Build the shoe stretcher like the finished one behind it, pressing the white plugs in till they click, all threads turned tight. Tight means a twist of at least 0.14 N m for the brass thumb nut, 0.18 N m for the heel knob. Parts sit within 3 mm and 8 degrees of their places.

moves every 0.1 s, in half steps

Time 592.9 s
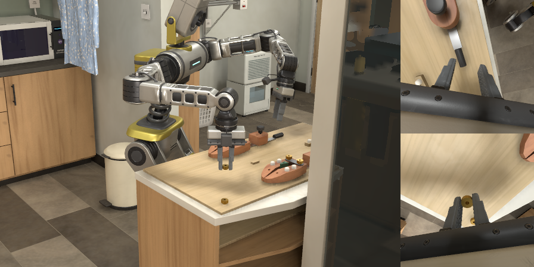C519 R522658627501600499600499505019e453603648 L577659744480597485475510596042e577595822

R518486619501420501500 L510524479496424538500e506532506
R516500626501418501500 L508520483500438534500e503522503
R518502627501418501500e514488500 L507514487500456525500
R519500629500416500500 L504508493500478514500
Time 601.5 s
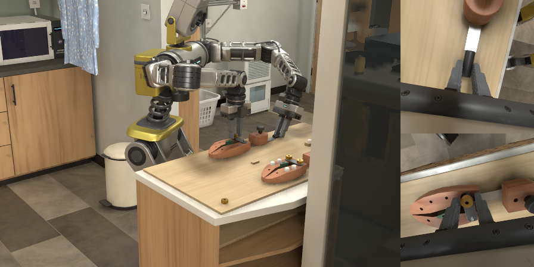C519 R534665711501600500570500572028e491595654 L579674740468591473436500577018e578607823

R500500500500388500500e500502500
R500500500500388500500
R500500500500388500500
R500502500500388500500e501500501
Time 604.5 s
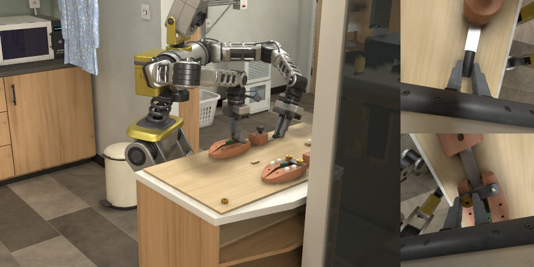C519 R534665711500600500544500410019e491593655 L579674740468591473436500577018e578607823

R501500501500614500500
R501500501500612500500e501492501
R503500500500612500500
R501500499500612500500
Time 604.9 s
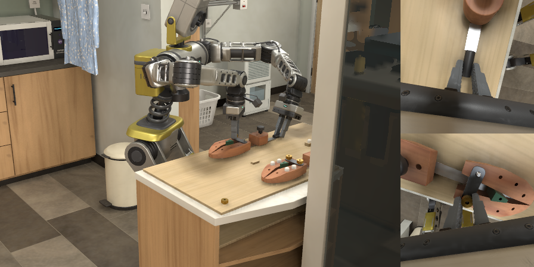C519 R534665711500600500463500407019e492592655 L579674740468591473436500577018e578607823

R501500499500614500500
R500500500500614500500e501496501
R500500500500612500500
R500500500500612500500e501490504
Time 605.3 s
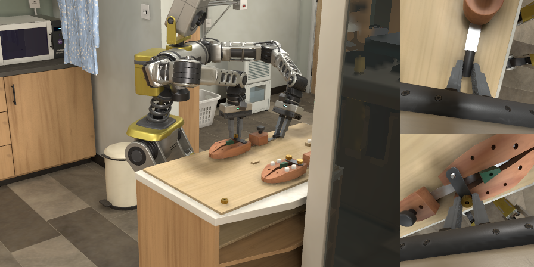C519 R534665711500600500410500456019e492592655 L579674740468591473436500577018e578606823

R500500500500612500500
R500500500500606500500
R500500500500566500500
R500500500500524500500
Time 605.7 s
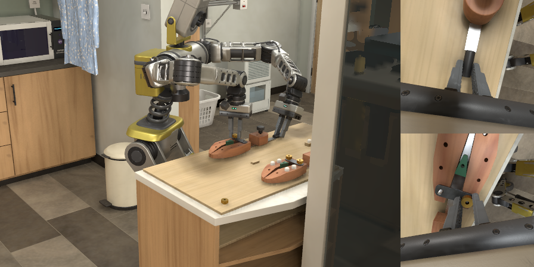C519 R534665711500600500406500534019e492591655 L579674740468591473436500577018e578607823

hold
hold
R500500500500454500510
R500500500500408500509e500500500
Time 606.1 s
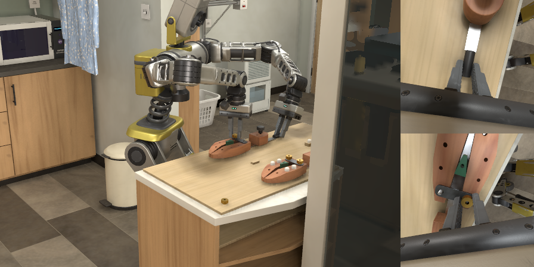C519 R534665711500600500403500524030e492592655 L579674740468591473436500577018e578607823

R500500500500388500500
R500500500500386500500
R500500500500388500500
R501500499500388500500e500500500
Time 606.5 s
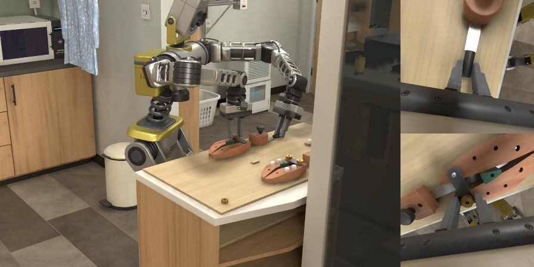C519 R534665711500600500412500453028e492593655 L579674740468591473436500577018e578607823

R500500500500388500500
R500500500500388500500
R500500500500386500500e500506497
R500500500500386500500
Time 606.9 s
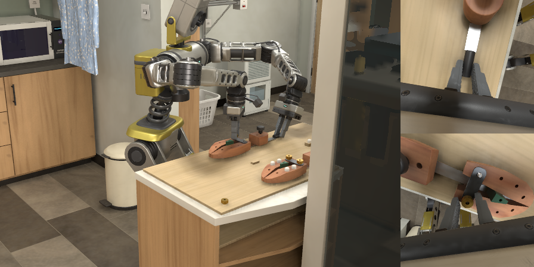C519 R534665711500600500486500401028e492593655 L579674740468591473436500577018e578607823

R500500500501388499500e497498500
R500500500501388499500
R501500499500388500500
R500500500500388500500
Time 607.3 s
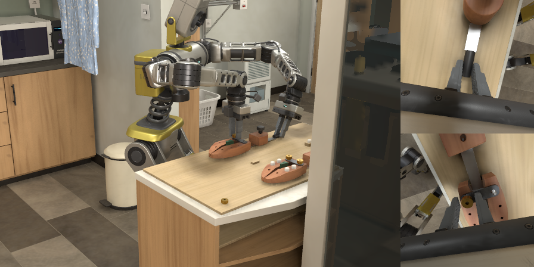C519 R534665711500600500564500423028e492594655 L579674740468591473436500577018e578607823

R500500500500388500500e501504499
R499500499500386500500
R500500500500386500500e500500500
R500500500500388500500
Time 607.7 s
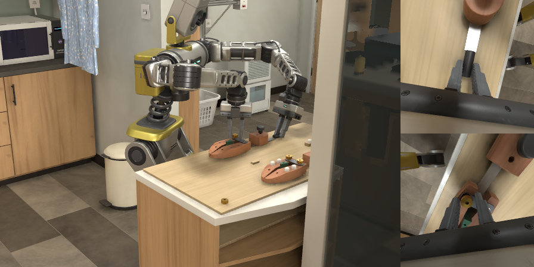C519 R534665711500600500600500496028e492595654 L579674740468591473436500577018e578607823

R500500500500388500500
R500500500501388499500e497498500
R500500500500388500500
R500500500500388500500
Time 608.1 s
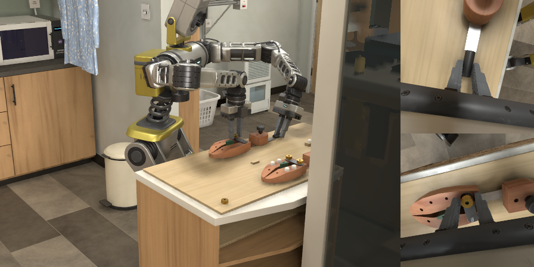C519 R534665711500600500570500571028e491595654 L579674740468591473436500577018e578607823

R500500500500386500500
R500500500500386500500e501504499
R500500500500388500500
R500500500500388500500e500498500
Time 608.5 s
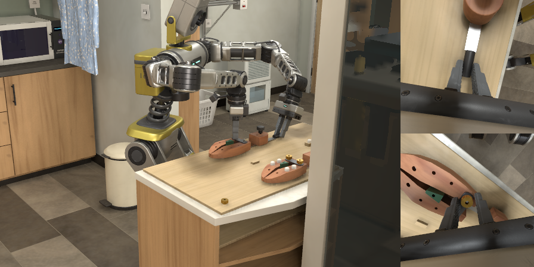C519 R534665711500600500493500600028e492596654 L579674740468591473436500577018e578606822

R500502500500388500500
R500500500500394500500
R501500499500434500500
R500500500500476500500
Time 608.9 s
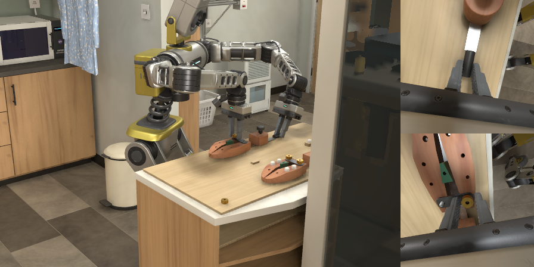C519 R534665711500600500431500572028e491597654 L579674740468591473436500577018e578607823

R500500500
hold
R500500500500508500471
R500500500500546500500e500496500
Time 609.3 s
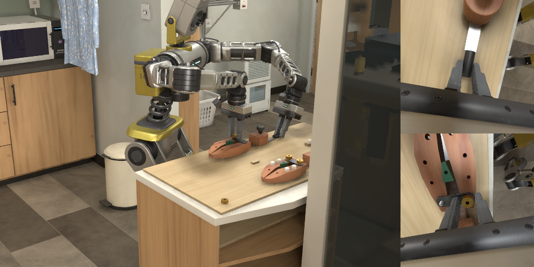C519 R534665711500600500431500572020e491597654 L579674740468591473436500577018e578607823

R500500500500588500500
R500500500500610500500e500492503
R500500500500612500500
R500500500500612500500
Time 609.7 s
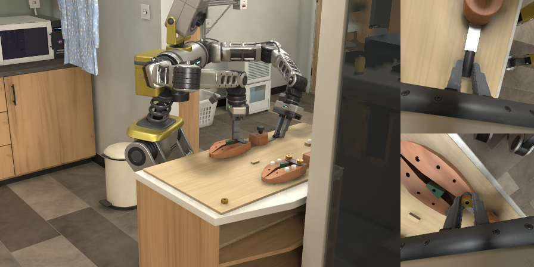C519 R534665711500600500497500600019e491596654 L579674740468591473436500577018e578607823

R500500500500614500500
R500500500500614500500e501494501
R500500500500612500500
R500500500500612500500
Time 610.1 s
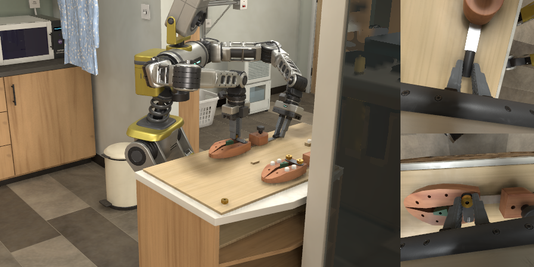C519 R534665711500600500565500576019e491595654 L579674740468591473436500577018e578607823

R500500500500614500500e501496501
R500500500501614501500
R501500501501612501500
R501500501500612500500e503494503
